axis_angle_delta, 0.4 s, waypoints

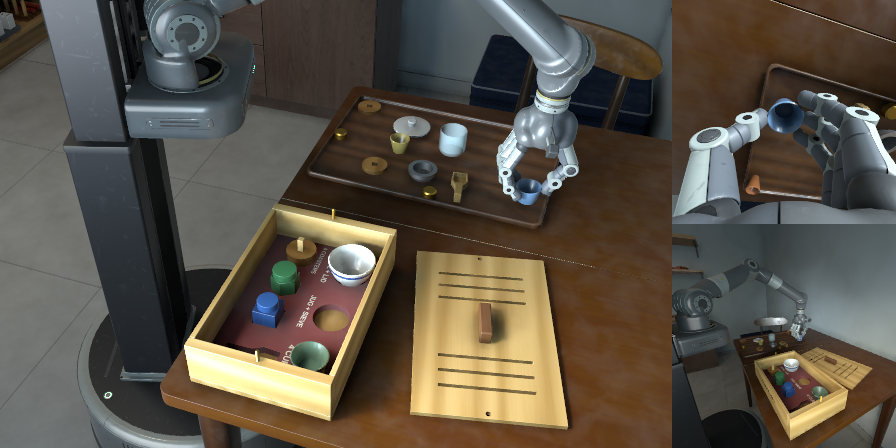R 713 -52 63, -3 0 -100, -99 12 3, 45, tips 0 -33 175, 30 26 177, 0 35 179, -30 25 177. Base. Camera 357 -1231 936, -1 77 -64, 100 2 1

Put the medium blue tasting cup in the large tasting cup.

position: -7.3 -7.8 2.7; rotation: 0.00 0.00 -1.00 10.5; gripper: 3.1; thumb: 0.0 0.1 0.0; index: 0.0 0.3 0.1; middle: 0.0 -0.7 -0.1; ring: 0.0 0.3 0.1
base: 0.0 0.0 0.0
